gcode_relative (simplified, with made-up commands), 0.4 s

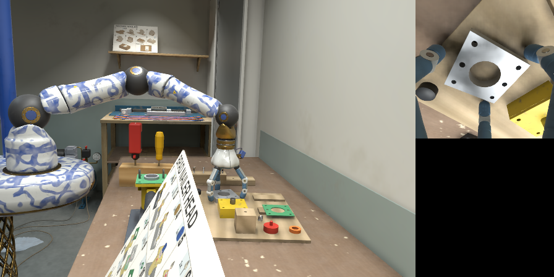R 652 -28 27, 0 -1 -100, 17 -98 1, 105, tips 0 -60 147, 52 30 147, -52 30 147. Base. Camera 442 -1067 400, 14 97 -18, 99 -14 3

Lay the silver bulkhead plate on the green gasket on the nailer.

G91 G1 X0.1 Y0.0 Z-1.3 A0.0 B0.0 C0.0 S83.0
M100 (thumb) 0.0 10.1 0.0
M100 (index) -2.7 -1.4 0.0
M100 (middle) 2.9 -1.5 0.0
